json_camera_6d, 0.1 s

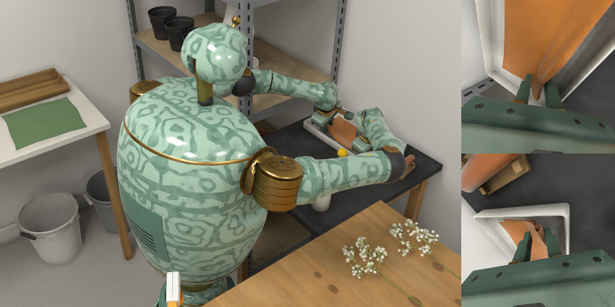R 463 -4 1655, 21 44 87, -76 64 -14, 26. L 350 -100 1785, 20 43 88, -67 71 -20, 26. Base. Camera 1044, -2 -79 -61
{"right": {"position": [0.463, -0.004, 1.655], "rotation": [0.621, 0.629, -0.468, -0.756, 0.638, -0.144], "gripper": 0.026}, "left": {"position": [0.350, -0.100, 1.785], "rotation": [0.714, 0.552, -0.431, -0.671, 0.714, -0.197], "gripper": 0.026}, "base": [0.000, 0.000, 0.000]}

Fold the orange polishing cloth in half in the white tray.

{"right": {"position": [0.462, -0.004, 1.655], "rotation": [0.622, 0.628, -0.468, -0.756, 0.638, -0.148], "gripper": 0.026}, "left": {"position": [0.351, -0.100, 1.784], "rotation": [0.715, 0.551, -0.431, -0.670, 0.715, -0.198], "gripper": 0.026}, "base": [0.000, 0.000, 0.000]}
